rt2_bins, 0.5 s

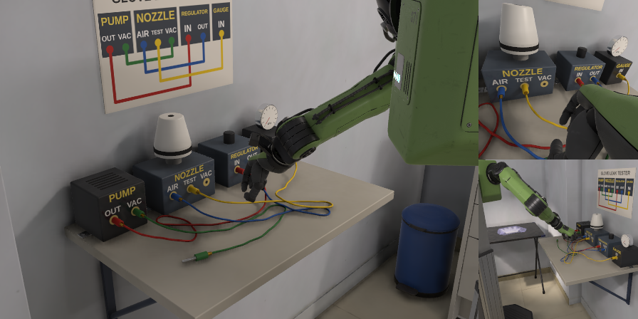R 337 -455 65, 40 10 -91, 20 -98 -2, 14, tips 17 26 107, 17 68 108, 6 44 74, -10 40 66. Base. Camera 280 576 570, 6 -93 -37, -100 -6 -1

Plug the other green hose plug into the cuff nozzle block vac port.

0 158 213 112 137 121 192 216 128 128 128 128 128 128 128 128 128 128 128 128 128 128 128
